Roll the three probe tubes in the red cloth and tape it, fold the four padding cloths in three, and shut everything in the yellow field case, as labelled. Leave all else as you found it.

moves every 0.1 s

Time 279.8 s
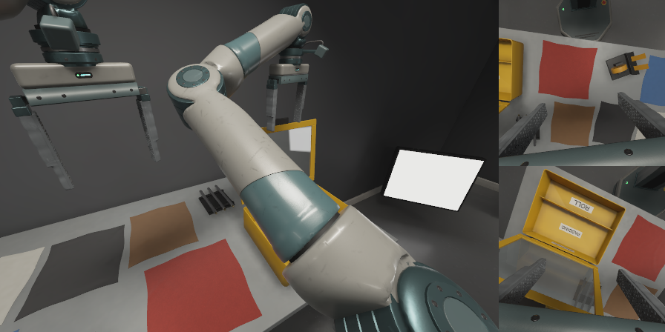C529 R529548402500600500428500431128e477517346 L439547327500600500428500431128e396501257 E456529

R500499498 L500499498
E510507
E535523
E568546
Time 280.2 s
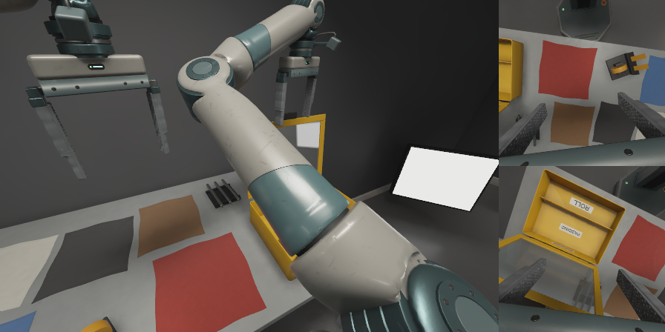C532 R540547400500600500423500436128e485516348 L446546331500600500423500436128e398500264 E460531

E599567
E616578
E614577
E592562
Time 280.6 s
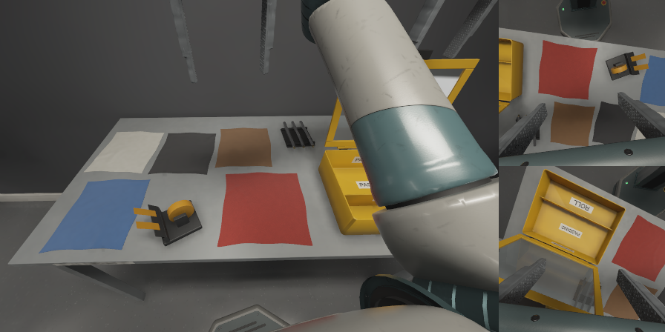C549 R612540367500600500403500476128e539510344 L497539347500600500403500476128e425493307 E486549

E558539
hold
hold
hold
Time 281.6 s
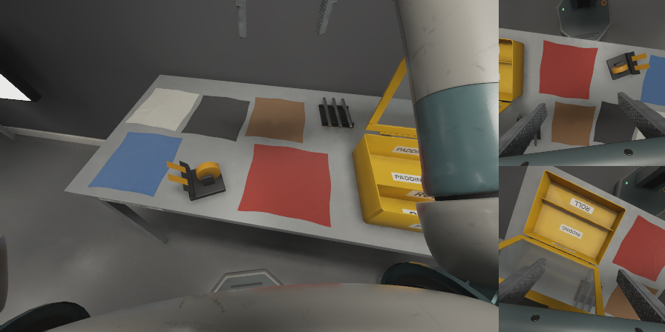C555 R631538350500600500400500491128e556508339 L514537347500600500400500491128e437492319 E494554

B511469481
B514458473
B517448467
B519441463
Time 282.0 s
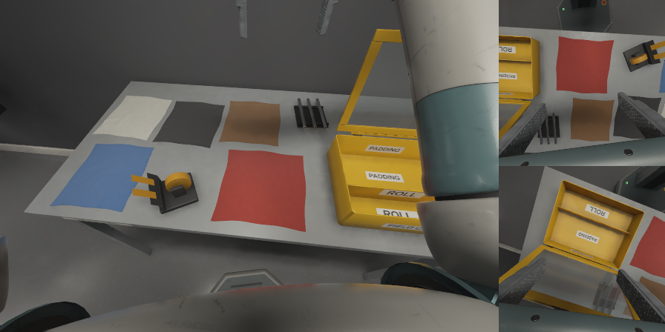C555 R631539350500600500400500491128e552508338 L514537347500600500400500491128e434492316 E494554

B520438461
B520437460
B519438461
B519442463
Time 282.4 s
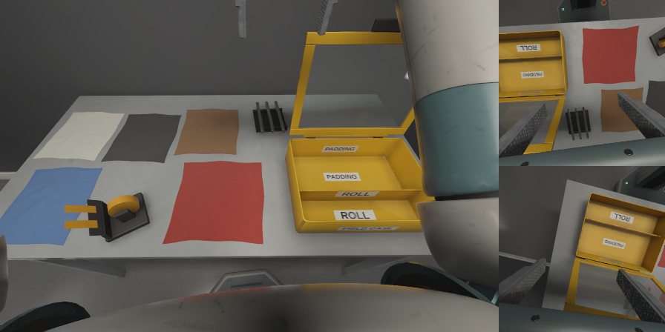C555 R631539350500600500400500491128e555507338 L514537347500600500400500491128e437491318 E494554

B517450467
B514459473
B510469481
B506482488
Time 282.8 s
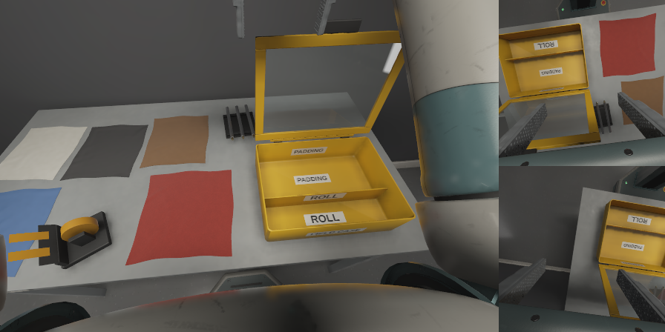C555 R630539350499600500400499491128e552507337 L513537347499600499400499491128e433491317 E494554

hold
hold
hold
hold
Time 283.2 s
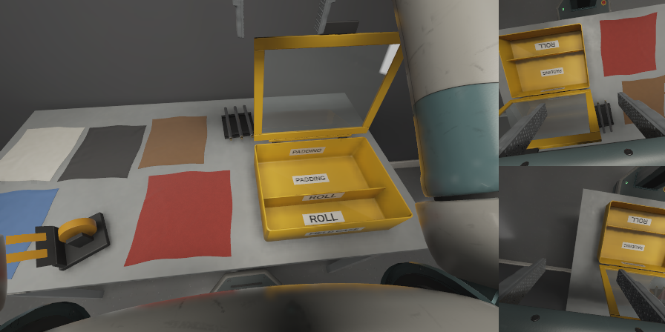C555 R630538350500600500400500491128e556507339 L513537347500600500400500491128e437491319 E494554

hold
hold
hold
hold
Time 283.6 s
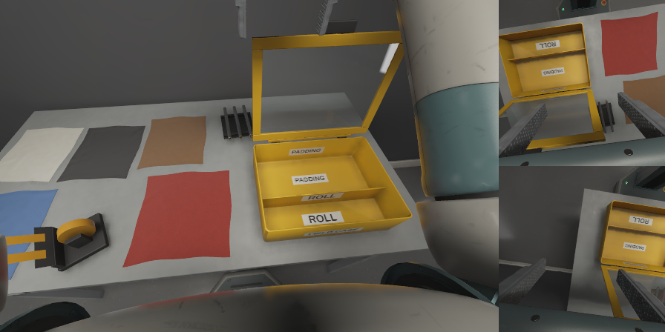C555 R631539350499600500400499491128e555508338 L514537347499600500400499491128e436492318 E494554

hold
hold
hold
hold
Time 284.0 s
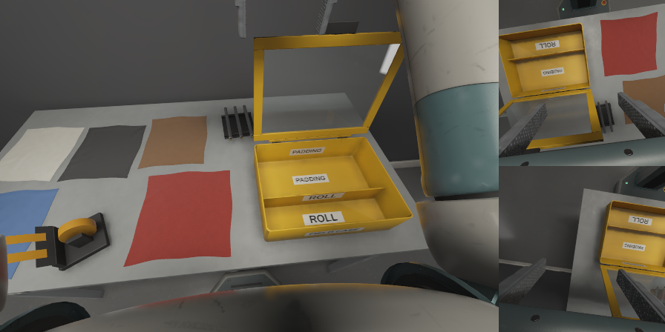C555 R631538350500600500400500491128e556508339 L514537347500600500400500491128e437492319 E494554

hold
L495500498500498500500
L490501497500495500500
L480504497500491500500
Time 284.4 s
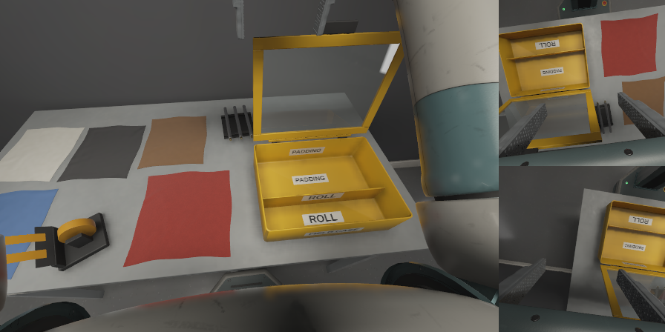C555 R631539350500600500400500491128e555508338 L512537347500600500401500488128e436492319 E494554

L472507497500486500495
L464510497500481500500
L458512497500477500500
L455513497500475500500
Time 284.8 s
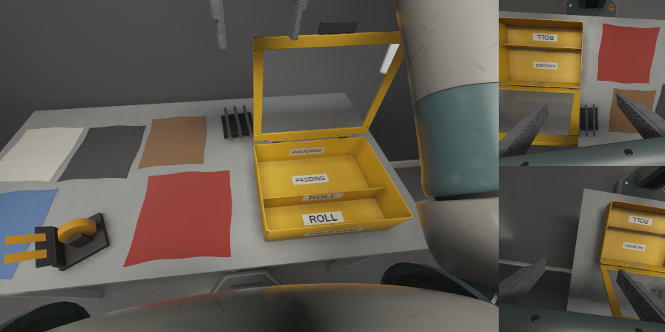C555 R631539350500600500400500491128e555508338 L504540347500600500404500472123e426492318 E494554

L455514498500475500495e456502492
L456515499500474500500
L458515500500474500500
L460516500500474500500
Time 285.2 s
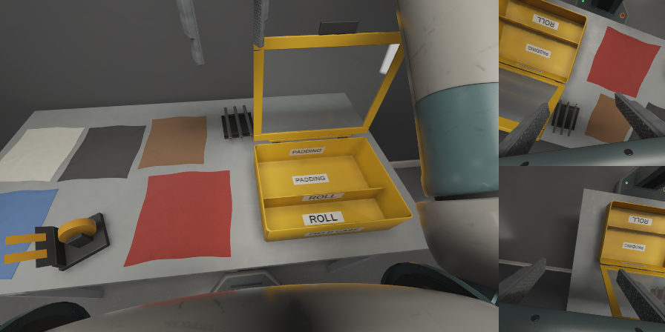C555 R631539350500600500400500491128e556508339 L489546347500600500417500444118e413492315 E494554

L462516501500474500496
L465517502500475500500
L469517503500475500497
L473518504500475500500
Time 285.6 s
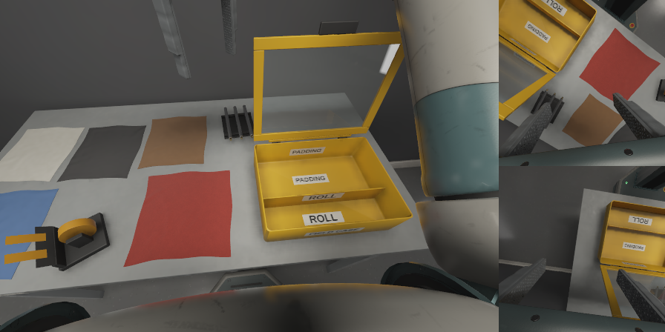C555 R631539350500600500400500491128e556508339 L479551348500600500436500423111e403494313 E494554

L477518505500474500497e483504494
L482519506500474500500
L485518506500474500495
L488519507501474500500
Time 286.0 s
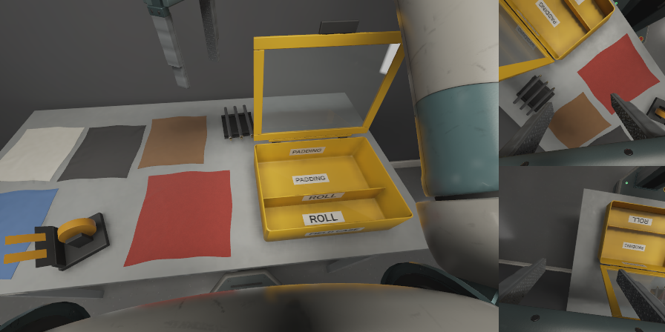C555 R631538350500600500400500491128e556508338 L473556350500600500457500410103e398495311 E494554

L489519509501474500495
L490520510501474500500
L491520512500474500495
L491521513500474500500
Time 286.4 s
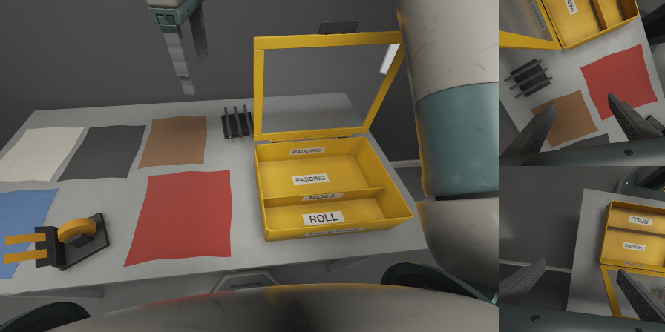C555 R631538350500600500400500491128e556507338 L470563353500600500483500401093e396496311 E494554

L491521515500475500496e500506505
L491522516500475500500e501506505
L492522517500475500495
L492523518501474500500
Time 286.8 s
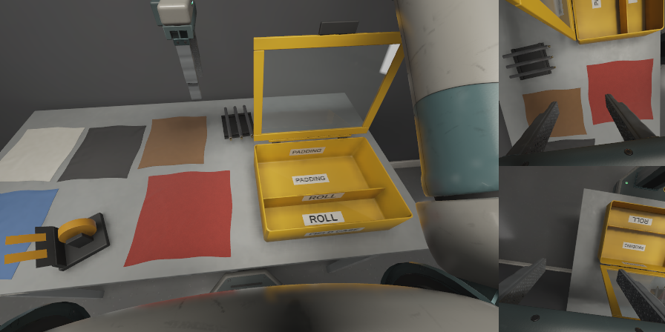C555 R631539350500600500400500491128e556508339 L468571359500600500514500401084e396498312 E494554

L492523520501474500495
L492524521501474500500
L493525522501474499495
L493526522501474499500
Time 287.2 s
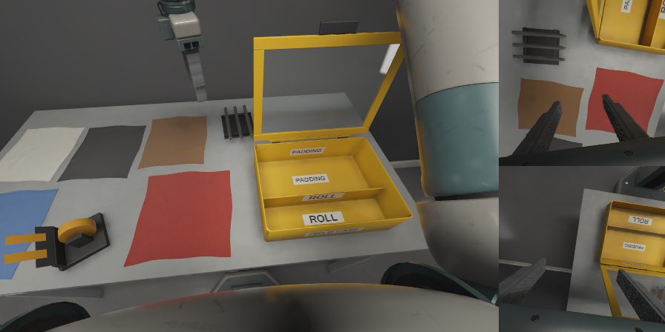C555 R631539350500600500400500491128e556508338 L466577365500600500538500408074e397501315 E494554

L493526523500474500496
L494527524500474500500
L494527524500475500495e513512512
L495529525501475500500e513514513
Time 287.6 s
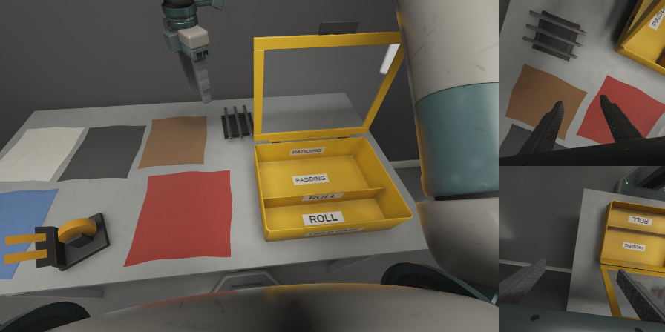C555 R631539350500600500400500491128e556508338 L464587374500600499565499424065e400505318 E494554

L495529525501474500495
L496530526501474500500
L496532526501474500495
L497533527501474500500
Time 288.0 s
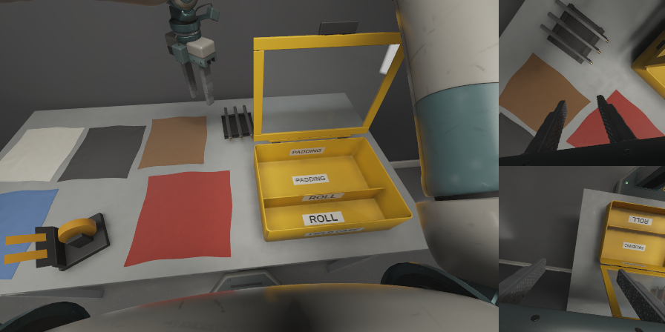C555 R631539350500600500400500491128e556508338 L463597382500600500583500445055e404510322 E494554

L500535528501474500494
L504537530501474500500
L508540532501475500494
L513542535501475500500
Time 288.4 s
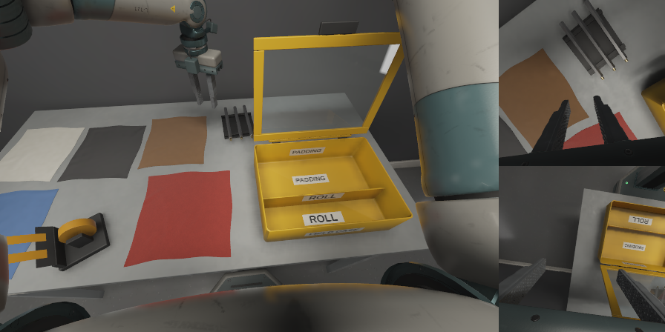C555 R631539350500600500400500491128e556508338 L464609392500600499595500470043e410518327 E494554

L517544537501475500495
L520547539501474500500
L522548539501474500495
L522546538501476500500
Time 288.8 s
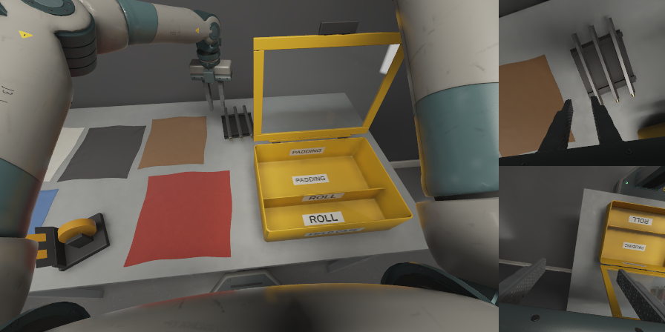C555 R631539350500600500400500491128e556508338 L470623404500600499600500497033e424531333 E494554

L520541534501479500500
L516532526501484500500
L511523517502488500500
L506512509
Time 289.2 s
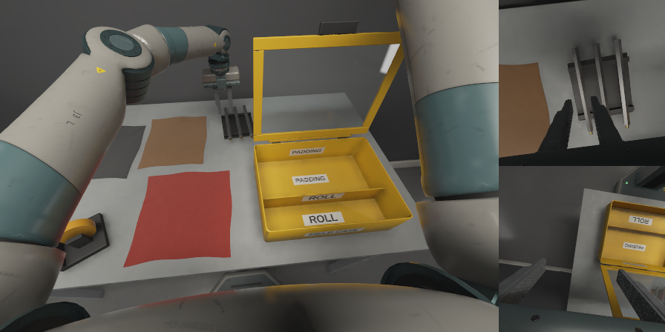C555 R631539350500600500400500491128e555508338 L475634412500600499599500515033e440546336 E494554

hold
L500501500501499500500
hold
hold
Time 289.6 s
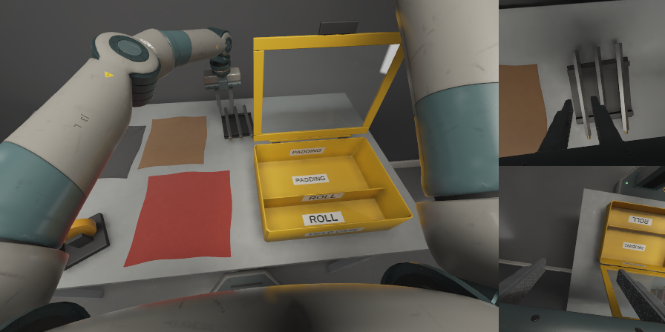C555 R631539350500600500400500491128e556508338 L476635413500600500599500517033e442548336 E494554

hold
L499506498
L499513498500500500497
L498525498
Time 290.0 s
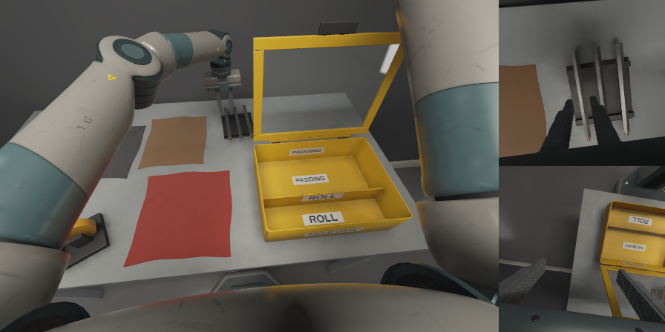C555 R631539350500600500400500491128e555508338 L476636414500600500599500517030e443550336 E494554

L499532498500499500500
L498533498
L499528498
L499518498
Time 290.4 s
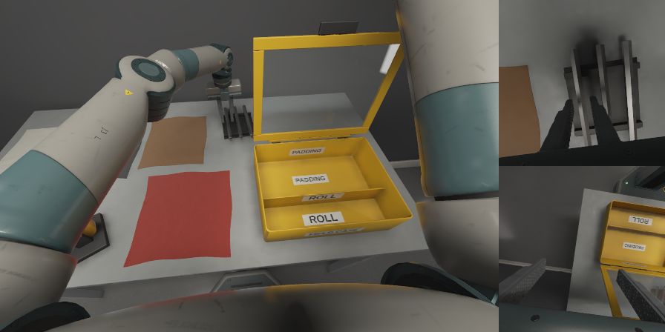C555 R631539350500600500400500491128e556508338 L476646414500600500598500517030e446558336 E494554

hold
L498502497
hold
L498499497501500500494
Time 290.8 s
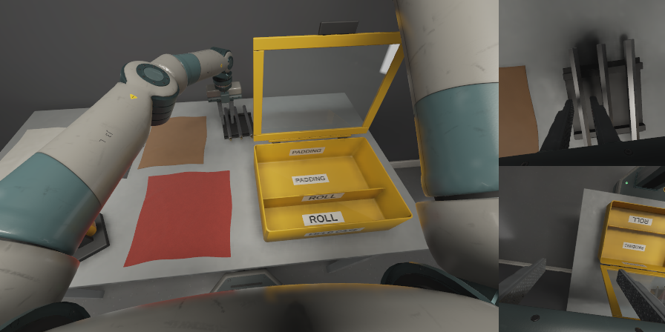C555 R631539350500600500400500491128e555508338 L476649414500600500598500517030e448560335 E494554

hold
L499498497500500500494
L499498497500500500500
L499498497500500500494
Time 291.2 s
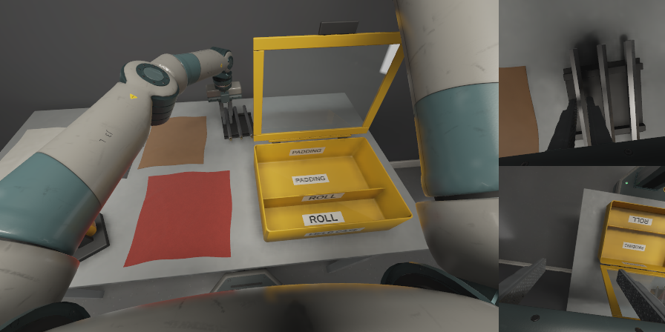C555 R631539350500600500400500491128e555508338 L476649414500600500598500518016e448560335 E494554

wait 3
L499499496500500500494
L499498496
L499492496
L499484496
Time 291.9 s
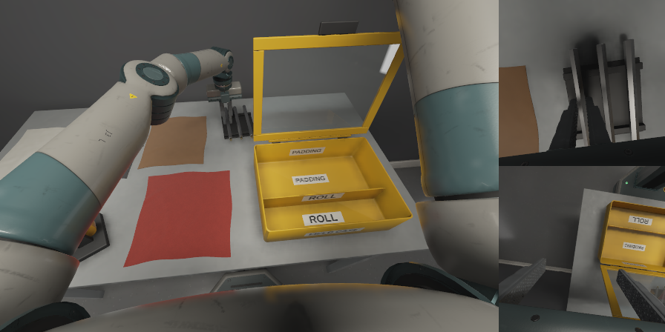C555 R631539350500600500400500491128e555508338 L476648414500600500598500517016e447560335 E494554

L498471495
L496462493500501500500
L494465489500507500500
L492473484500515500500e475470500
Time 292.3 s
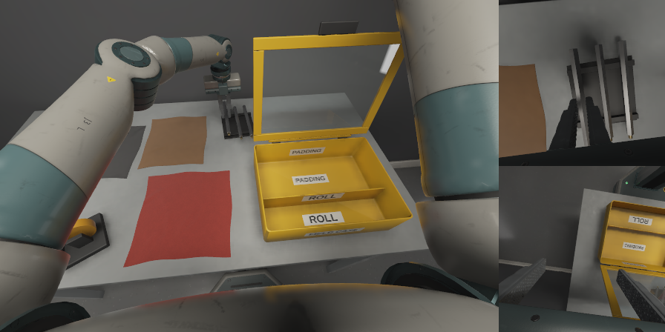C555 R631539350500600500400500491128e555508338 L475638413499600500599501514016e442551336 E494554

L489483476500521499500
L485489469500524499500
L481491461499525499500
L479492455499525500500
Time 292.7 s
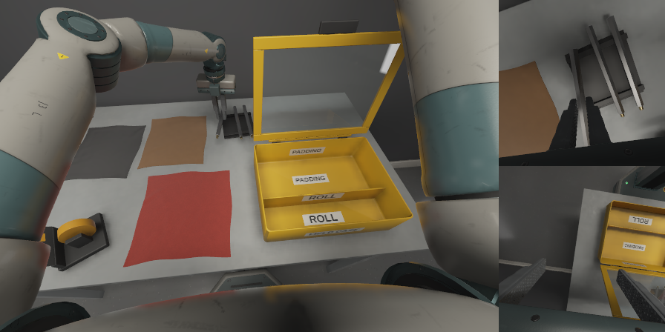C555 R631538350500600500400500491128e556507338 L471635404500600501599500489016e428540335 E494554

L477493449499525500500
L476494445499525500500
L475496443499526500500
L476497441499526500500
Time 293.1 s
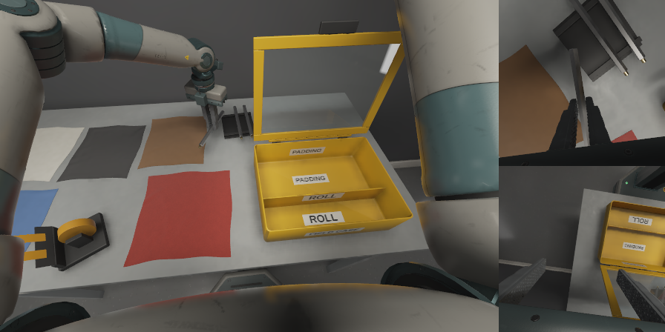C555 R631538350500600500400500491128e556507338 L463633388500600501593501463016e412531331 E494554

L477498442499526500500e457483482
L479497443499525500500e461484482
L481498444499525500500e466486483
L484499445499525500500e468489483
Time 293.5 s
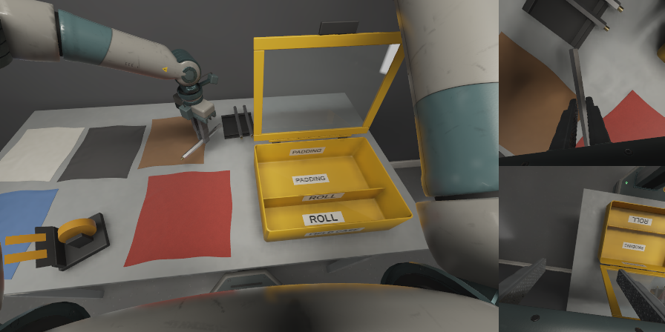C555 R631539350500600500400500491128e556508338 L457633371500600501579501439016e399525325 E494554

L485501443499526500500e466498483
L486502440499526500500e463508483
L487504437499525500500e464509483
L487505435499525500500e468506483
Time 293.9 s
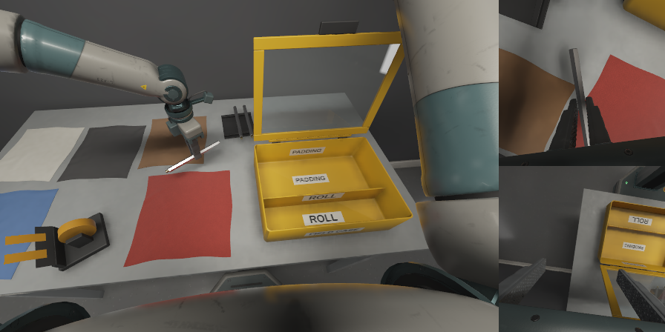C555 R631538350500600500400500491128e556508338 L453634352500600501559501420016e388524320 E494554

L488507435499525500500e475503485
L489509436499525500500e475510486
L491511441499525500500e475520488
L492513447499525500500
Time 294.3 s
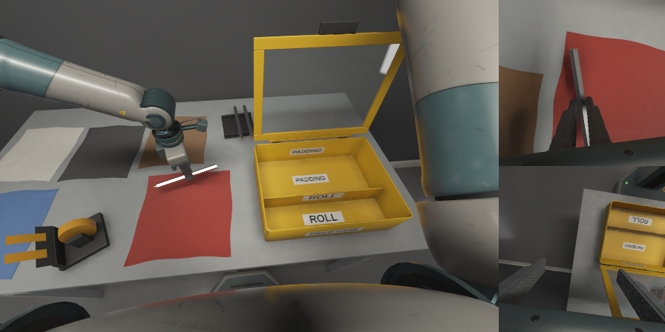C555 R631538350500600500400500491128e556508339 L449637334500600501536501407016e379526315 E494554

L493516457499525500500
L495518468500525500500
L497524479500520500500e494525501
L499529488500513500500e496534503
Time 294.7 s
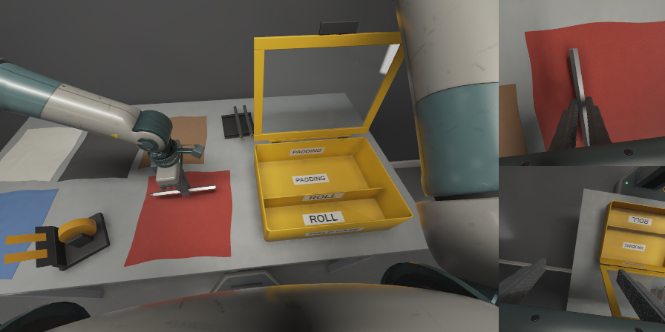C555 R631538350500600500400500491128e556508339 L448642325500600500513500401016e375532313 E494554

L499530494e497537503
L499526498500503500500
L500517499
hold
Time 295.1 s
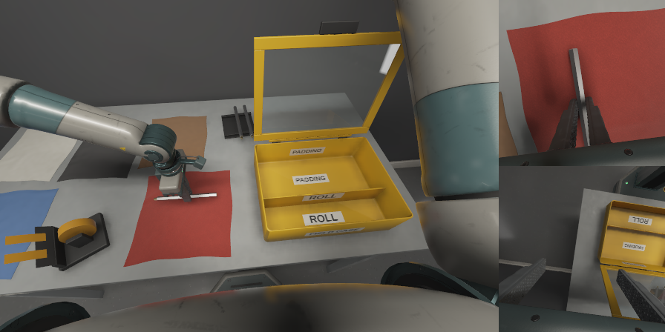C555 R631538350500600500400500491128e556508338 L448651323500600500507500400016e374542314 E494554

hold
L500500499
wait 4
L500498498
hold
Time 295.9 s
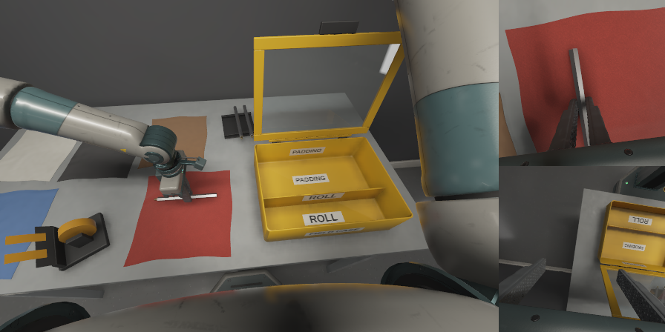C555 R631538350500600500400500491128e556508339 L448651323500600500507500400016e374543314 E494554

hold
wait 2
L500500499
L500500499500500500511
hold
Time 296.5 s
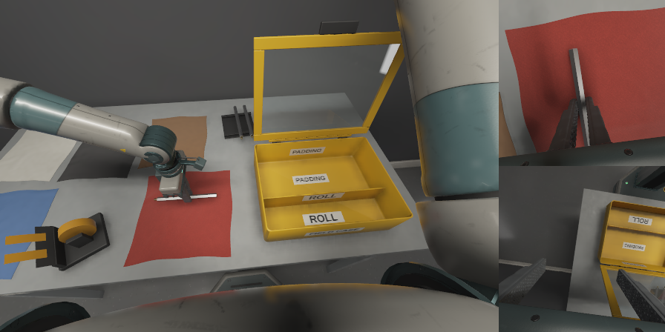C555 R631538350500600500400500491128e556508339 L448651323500600500507500400024e374543314 E494554

L500500499
hold
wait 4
L500493499
L500485499
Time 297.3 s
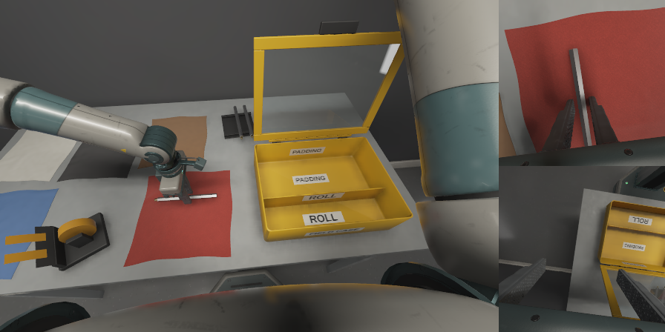C555 R631538350500600500400500491128e556508339 L448652323500600500507500400027e374543314 E494554

L500473499500499500500
L500464500500498500500
L501464504501491500500e497475494
L502468511501484500503
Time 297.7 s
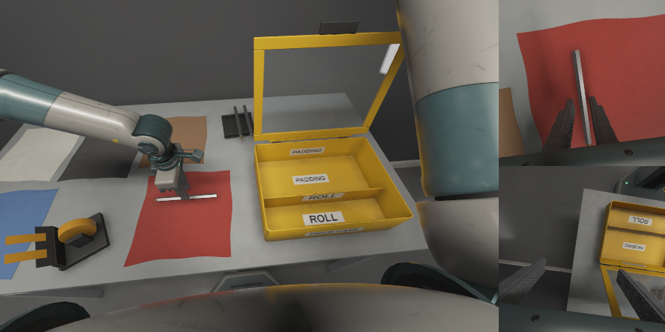C555 R631538350500600500400500491128e556508339 L448642324500600500510500400027e372537312 E494554

L504475523501478500500
L507479534501476500500
L509482545502475499500
L511484553502474499500e518492512
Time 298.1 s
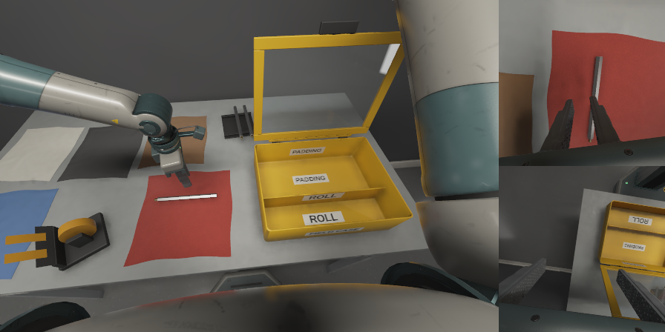C555 R631538350500600500400500491128e556508339 L449636331500600501530501405030e374532313 E494554

L513486559502474499500
L514488563502474499500
L516490564502475500500
L517492563502475500500
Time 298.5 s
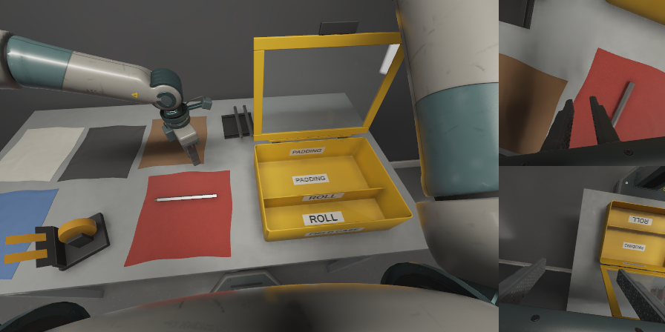C555 R631539350500600500400500491128e556508339 L453632351500600503558502419030e382531318 E494554

L517494560503474500500
L517496556503474499500e535505520
L519498552503474499500
L520499549503475498500
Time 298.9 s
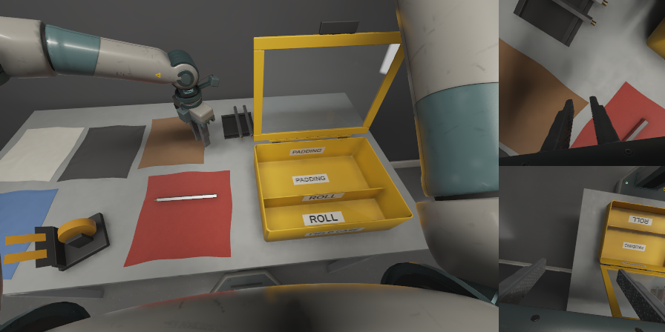C555 R631538350500600500400500491128e556508338 L459630370499600504578503438030e392532324 E494554

L522500548504475498500
L523501547504475498500
L525502547504474498500
L526504546503474498500
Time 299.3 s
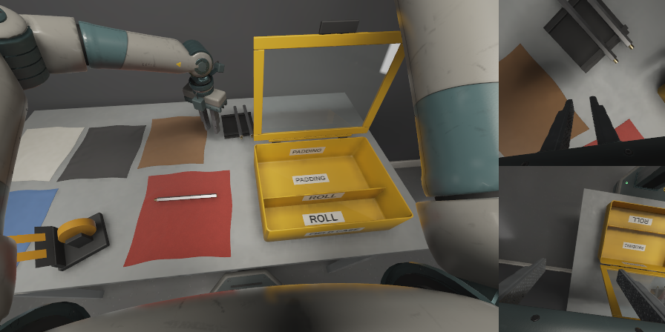C555 R631538350500600500400500491128e556507338 L466631385500600507592503461030e403535329 E494554

L528505546503474498500
L530506545503475498500
L532508544503475499500
L532509544504475499500
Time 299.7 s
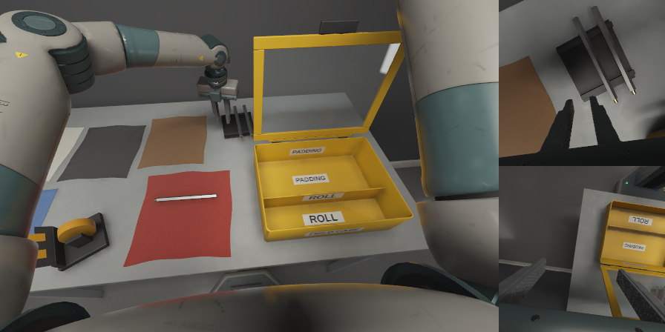C555 R631538350500600500400500491128e556507338 L475632399499600509599502488030e419540334 E494554

L531510540504476499500
L528509536504479499500
L522508527503484499500
L515506519502489499500
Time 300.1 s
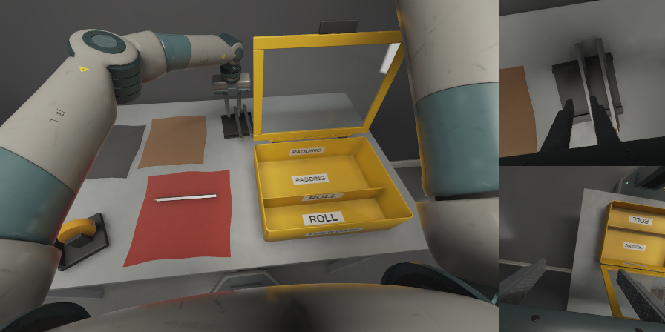C555 R631538350500600500400500491128e556507338 L485636411498599511599501512030e437548336 E494554

L508504510
L503501504501497500500
hold
hold
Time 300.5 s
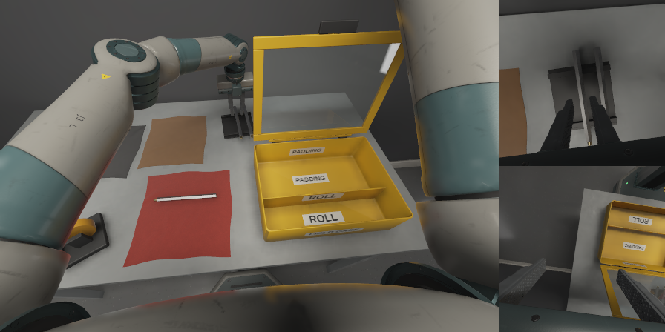C555 R631538350500600500400500491128e555507338 L487637414498599511598500517030e442550336 E494554

L500499498501500500500
hold
hold
hold
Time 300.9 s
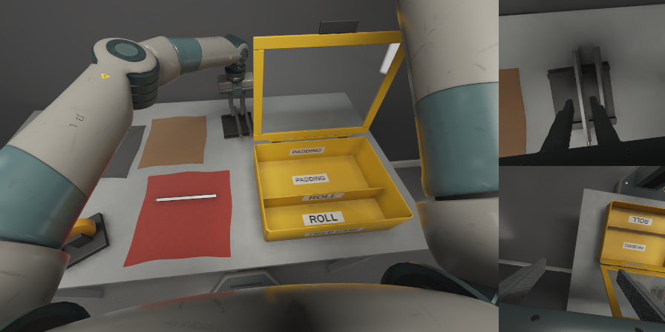C555 R631538350500600500400500491128e556507338 L487637414498599512598500517030e442550336 E494554

L498509500
L498520501
L498530502
L498532502
